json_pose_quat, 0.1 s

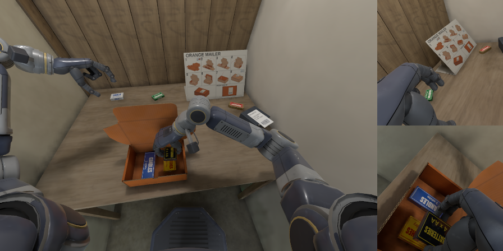R 353 83 118, 0 0 -100, -9 100 0, 47, tips 16 8 124, 24 71 126, 7 70 125, -10 43 56, -22 42 51. L 530 320 307, 3 -43 -90, -80 53 -28, 62, tips 15 -8 124, 24 -85 126, 6 -85 126, -10 -40 66, -21 -39 59. Base. Head 0 50. Camera 111 2 575, 64 0 -77, 0 -100 0
{"right": {"position": [0.353, 0.083, 0.118], "rotation": [0.001, 0.047, -0.999, 0.002], "gripper": 0.047, "thumb": [0.016, 0.008, 0.124], "index": [0.024, 0.071, 0.126], "middle": [0.007, 0.070, 0.125], "ring": [-0.010, 0.043, 0.056], "little": [-0.022, 0.042, 0.051]}, "left": {"position": [0.530, 0.320, 0.307], "rotation": [0.086, 0.440, -0.871, 0.202], "gripper": 0.062, "thumb": [0.015, -0.008, 0.124], "index": [0.024, -0.085, 0.126], "middle": [0.006, -0.085, 0.126], "ring": [-0.010, -0.040, 0.066], "little": [-0.021, -0.039, 0.059]}, "base": [0.000, 0.000, 0.000], "head": [0.001, 0.870]}

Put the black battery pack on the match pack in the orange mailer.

{"right": {"position": [0.352, 0.095, 0.073], "rotation": [0.000, 0.042, -0.999, -0.001], "gripper": 0.033, "thumb": [0.016, 0.021, 0.124], "index": [0.023, 0.065, 0.125], "middle": [0.006, 0.063, 0.123], "ring": [-0.010, 0.043, 0.055], "little": [-0.021, 0.041, 0.051]}, "left": {"position": [0.530, 0.319, 0.307], "little": [-0.021, -0.040, 0.059]}}
